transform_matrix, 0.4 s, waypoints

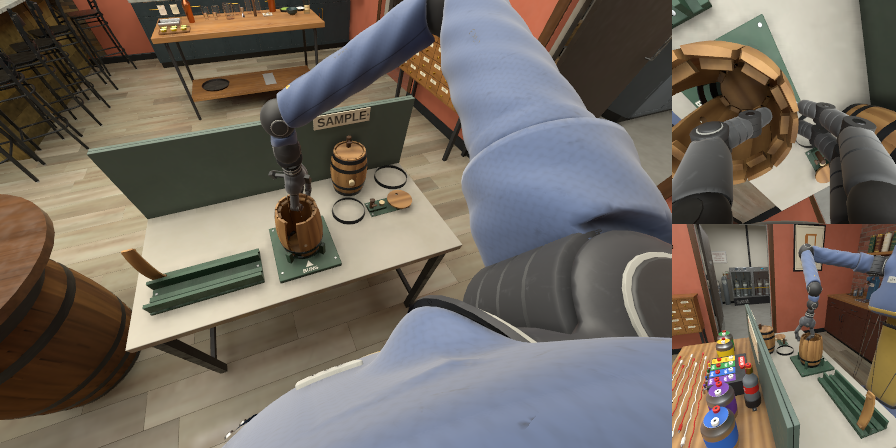R 747 -253 216, 16 -13 -98, 74 -64 20, 32, tips 0 -28 177, 15 27 178, -15 26 178. Base. Camera 124 -44 891, 54 -31 -79, -50 -87 0
matrix: 0.655 0.739 0.156 0.747 0.755 -0.643 -0.127 -0.253 0.007 0.201 -0.980 0.216; gripper: 0.032; thumb: 0.000 -0.028 0.177; index: 0.015 0.027 0.178; middle: -0.015 0.026 0.178
base: 0.000 0.000 0.000

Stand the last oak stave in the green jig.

matrix: 0.734 0.663 0.144 0.743 0.678 -0.724 -0.125 -0.213 0.022 0.190 -0.982 0.279; middle: -0.015 0.027 0.178
base: 0.000 0.000 0.001
